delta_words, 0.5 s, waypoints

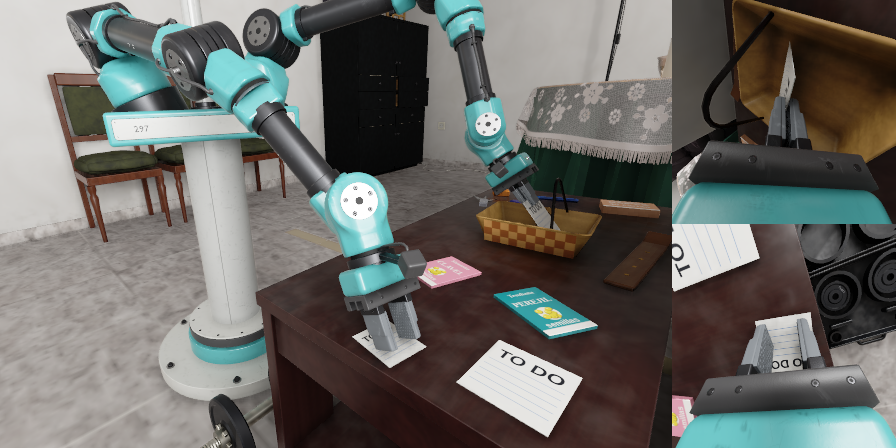R 72 302 403, 27 88 -39, -83 0 -56, 32. L 446 226 784, 48 77 -42, -57 64 51, 3. Camera 822, -1 32 95, 100 4 0

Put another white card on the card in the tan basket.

R down 2 tipaway 0 open 1 L right 4 down 6 near 4 tipaway 0 open 1
